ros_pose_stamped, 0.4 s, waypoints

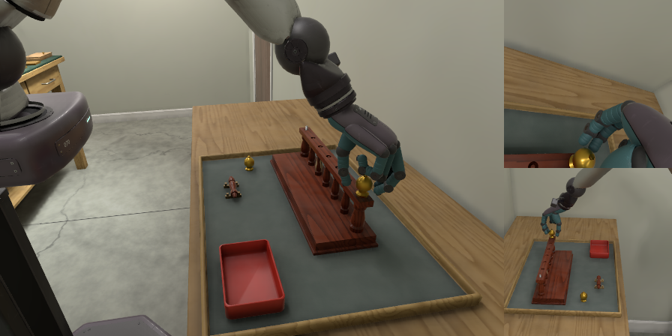R 639 -151 990, -1 2 -100, 86 -51 -2, 35, tips 15 22 125, 24 72 125, 6 72 125, -10 40 66, -21 39 60. Base. Camera 393 -567 1265, 13 87 -48, 99 -16 -2
pose: {position: {x: 0.6393, y: -0.1515, z: 0.9896}, orientation: {x: -0.868, y: -0.496, z: -0.001, w: 0.011}}
gripper: {position: 0.0354}
thumb: {thumb_x: 0.0148, thumb_y: 0.0216, thumb_z: 0.1247}
index: {index_x: 0.0235, index_y: 0.0718, index_z: 0.1252}
middle: {middle_x: 0.0064, middle_y: 0.0722, middle_z: 0.1254}
ring: {ring_x: -0.0098, ring_y: 0.0400, ring_z: 0.0656}
little: {little_x: -0.0214, little_y: 0.0388, little_z: 0.0599}
base: {forward: 0.0000, left: 0.0000, turn_left: 0.000}

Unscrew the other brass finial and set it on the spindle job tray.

pose: {position: {x: 0.6424, y: -0.1508, z: 0.9932}, orientation: {x: -0.994, y: -0.105, z: 0.000, w: 0.004}}
index: {index_x: 0.0235, index_y: 0.0723, index_z: 0.1252}
middle: {middle_x: 0.0056, middle_y: 0.0724, middle_z: 0.1254}
ring: {ring_x: -0.0099, ring_y: 0.0399, ring_z: 0.0665}
little: {little_x: -0.0212, little_y: 0.0388, little_z: 0.0600}
